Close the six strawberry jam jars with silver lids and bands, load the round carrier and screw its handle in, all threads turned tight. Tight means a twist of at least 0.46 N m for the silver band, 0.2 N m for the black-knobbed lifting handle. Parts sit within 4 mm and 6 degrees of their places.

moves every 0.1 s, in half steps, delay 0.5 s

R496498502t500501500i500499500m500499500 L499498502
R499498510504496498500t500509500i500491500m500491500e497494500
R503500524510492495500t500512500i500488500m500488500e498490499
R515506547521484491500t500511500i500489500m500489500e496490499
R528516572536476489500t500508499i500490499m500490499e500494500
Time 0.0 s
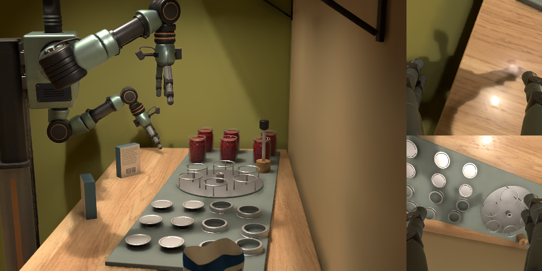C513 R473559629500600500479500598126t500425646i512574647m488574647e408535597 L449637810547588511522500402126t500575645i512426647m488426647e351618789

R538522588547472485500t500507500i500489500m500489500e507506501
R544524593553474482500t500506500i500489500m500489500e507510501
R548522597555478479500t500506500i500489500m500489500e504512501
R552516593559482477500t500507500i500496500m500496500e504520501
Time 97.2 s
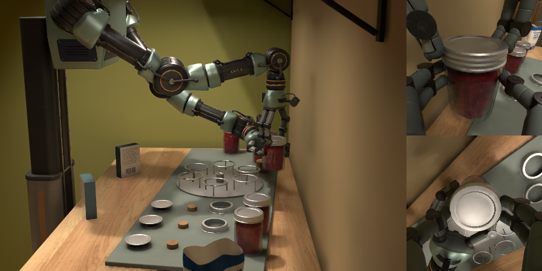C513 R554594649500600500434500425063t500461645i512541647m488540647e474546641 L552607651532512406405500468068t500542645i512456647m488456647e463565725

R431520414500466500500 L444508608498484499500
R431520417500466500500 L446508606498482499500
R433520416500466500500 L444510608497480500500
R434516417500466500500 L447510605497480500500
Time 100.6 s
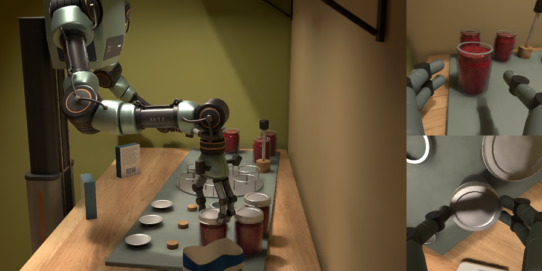C513 R504616551500600500561500421063t500461645i512541646m488540647e427558572 L512623786592513463463500407080t500549646i512452647m488452647e402561793

R497488500t500499500i500501500m500501500 L519508487499498502500
R497476500t500498500i500502500m500502500 L527510487499498502500
R493468502500490500500t500497500i500503500m500503500 L533512486500498500500
R483466504500476500500t500497500i500503500m500503500 L534514485
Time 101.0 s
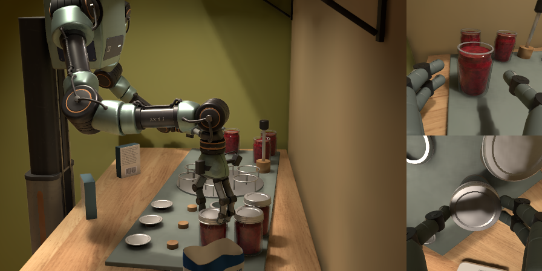C513 R504616551500600500561500421063t500460645i512541647m488540647e427558572 L513623786592512463463500407080t500549646i512452647m488452647e402561793

R460474510500458500500t500497500i500502500m500502500 L530514486
R437484515500442497500i500501500 L526512488
R421498519500436497500i500499500 L518506492
R412510522500434500500 L510504495
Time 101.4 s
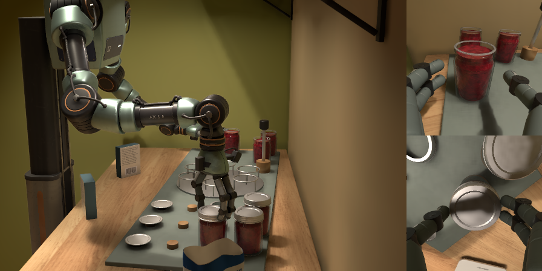C513 R504612551500600500565500424068t500458645i512543647m488543647e426557570 L519626783593512465465499406080t500549646i512452647m488452647e407566788

R412522522502432501500 L504502498
R418530519502434501500
R419540517500434503500
R420548516502434501500
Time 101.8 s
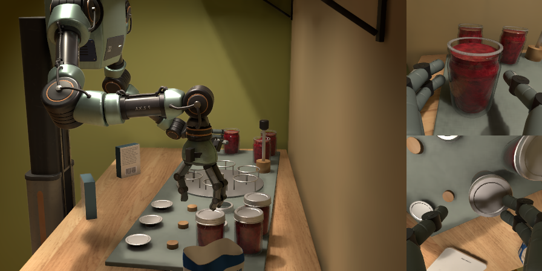C513 R495609554501600499586499449073t500455645i512545647m488544647e417552564 L525628781593512465465499406080t500549646i512452647m488452647e412569785

R423550513502434501500 L499498502
R431548509502438501500
R447544507503448500500
R466534503501458498500
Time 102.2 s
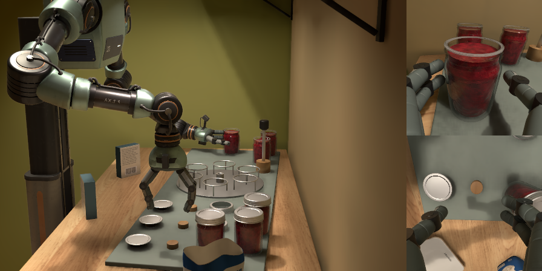C513 R474616558500600499600500504072t500455645i512544647m488544647e399532552 L526629780593512465465500406080t500549646i512452647m488452647e414570784

R482524503500472500500
R493514502500486500500
R497504500500494500500
hold
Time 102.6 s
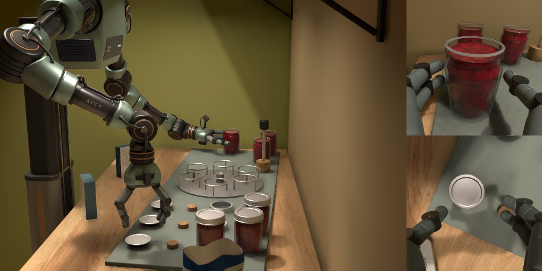C513 R461626561500600500590500544072t500455645i512544647m488544647e396523549 L526629780593512465465500406080t500549646i512452647m488452647e414570784

R499498502
hold
R499500502 Lt500496500i500503500m500504500
R500506500 L499498502i500504500
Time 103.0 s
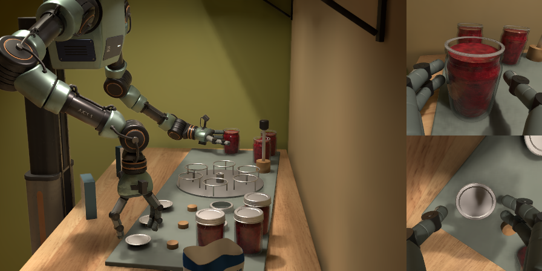C513 R457631561500600501580499559072t500455645i512544647m488544647e392528552 L526629780593512465465500406080t500549646i512452647m488452647e414570784

R502512501 Li500504500m500504500
R500518503 Lt500497500i500504500m500504500
R499522502 L499498502i500505500m500505500
R499520502
